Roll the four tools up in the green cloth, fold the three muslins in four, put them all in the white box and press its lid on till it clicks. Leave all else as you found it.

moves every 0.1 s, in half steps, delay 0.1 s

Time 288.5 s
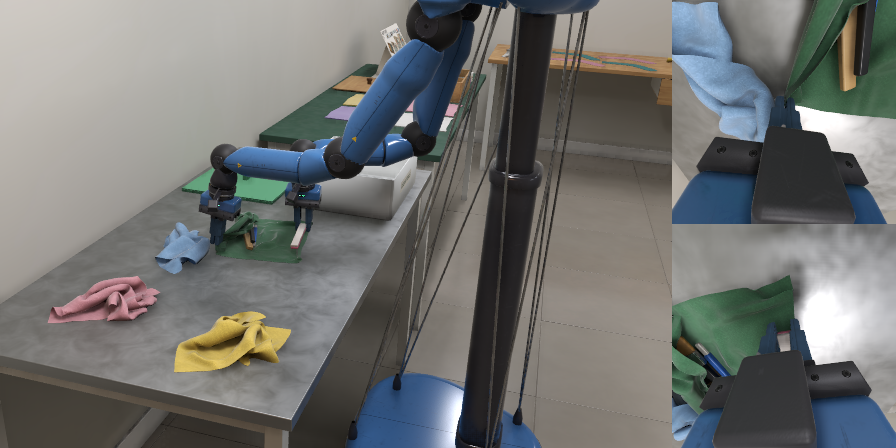C523 R487704720502599512599500488020e564637728 L432698679487599504595514472002e512627646

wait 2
R500498500500500500509
hold
R498500501500500500510
R499500502501500502508
R501496502501500502506
R502484499
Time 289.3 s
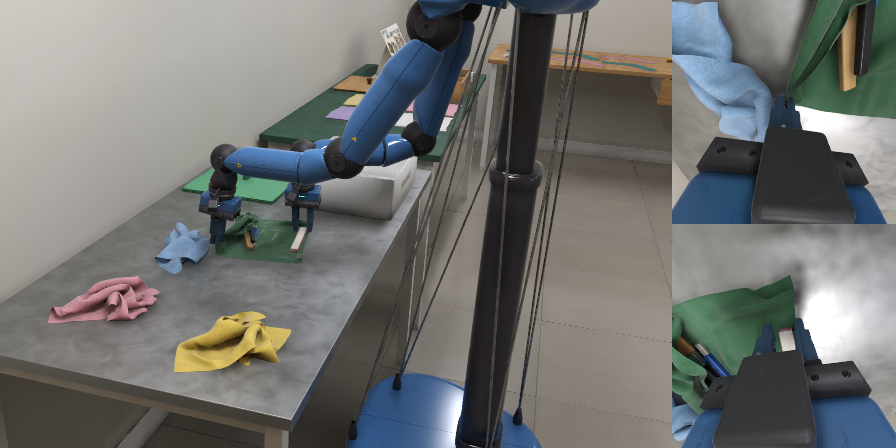C523 R487704720501599512599500488029e564637728 L432698679487599504595514472002e512627646

R500470500
R500456500
R498448501
R489456505498500501500
R476468511494502502500
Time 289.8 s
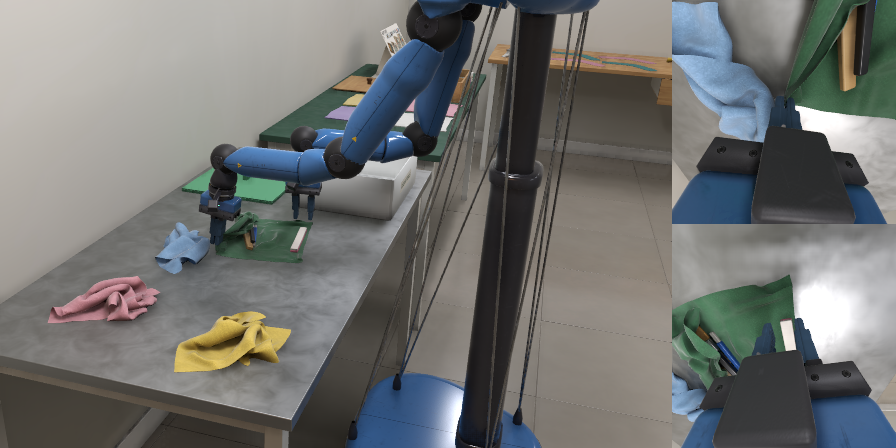C523 R486694720500599512599501488030e565637728 L432698679487599504595514472002e512627646

R462476519491502505500
R451480525490502507500
R443484527492502507500
R441488526494502508500
R440492522496502507500
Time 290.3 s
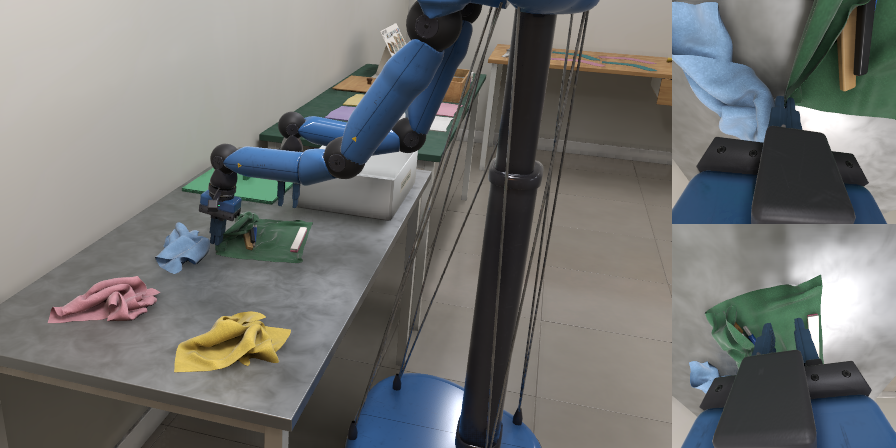C523 R474688726496600504599505486030e557635729 L432698679487599504595514472002e512627646

R440498517498500509500
R439502518500500508500
R439506520502500508500
R449506517502500508500
R464504511502500506500
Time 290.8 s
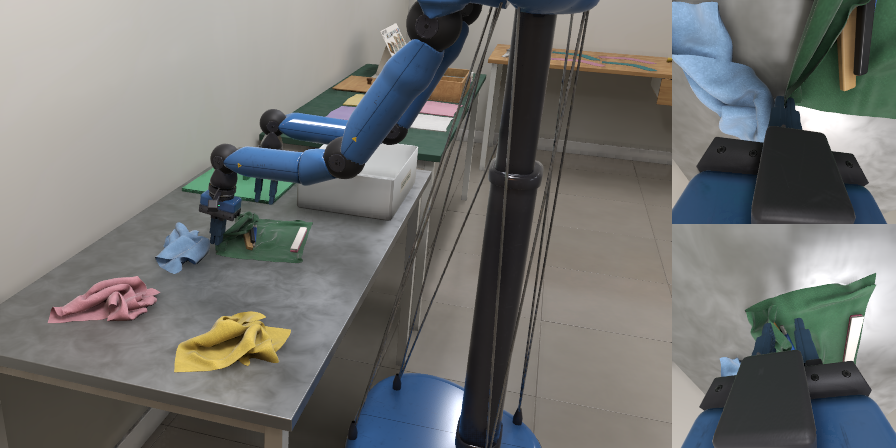C523 R457689732489599503598512486030e545630731 L432698679487599504595514472002e512627646

R483500505
R496500501 L501498498
hold
hold
hold
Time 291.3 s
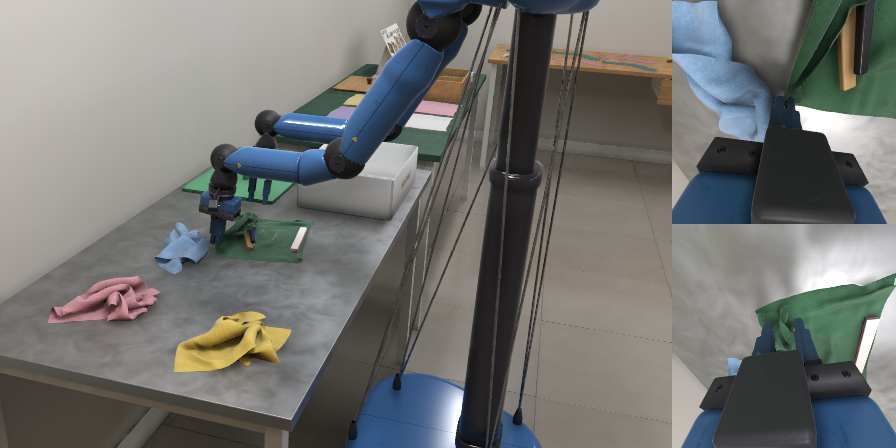C523 R453689733487599504598514486030e541628731 L432698678487599504595514472002e512627646

hold
hold
hold
hold
R500504500502498499500 L500500500500500500506
R498510501501494498500 L500500500500500500511
